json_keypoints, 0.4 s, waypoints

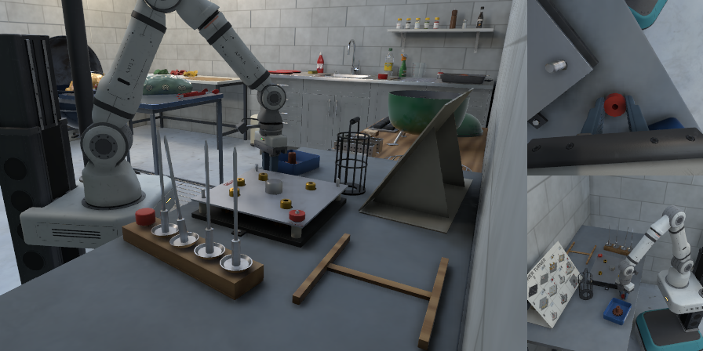R 476 124 3, 0 0 -100, -56 83 0, 29. Base. Camera 565 -950 356, -9 94 -31, 99 10 1
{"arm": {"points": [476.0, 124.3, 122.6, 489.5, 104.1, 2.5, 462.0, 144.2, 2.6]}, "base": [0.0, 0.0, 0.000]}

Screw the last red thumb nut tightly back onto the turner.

{"arm": {"points": [470.5, 112.3, 164.1, 479.0, 106.7, 44.1, 461.4, 117.4, 44.1]}}
